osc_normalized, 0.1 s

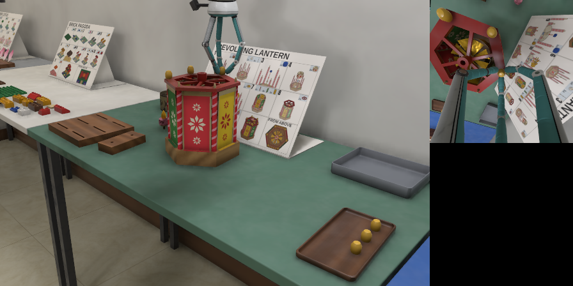R 614 -391 227, 0 0 -100, 88 -47 0, 18, tips 0 -15 199, 13 8 199, -14 8 200. Base. Camera -459 -789 448, 87 34 -36, 37 -93 1

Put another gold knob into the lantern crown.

[-0.004, 0.003, 0.009, 0.000, 0.000, 0.000, 0.75, 0.000, -0.010, 0.000, 0.000, 0.000, 0.000, -0.013, 0.003, 0.001, 0.000, 0.000, 0.000]
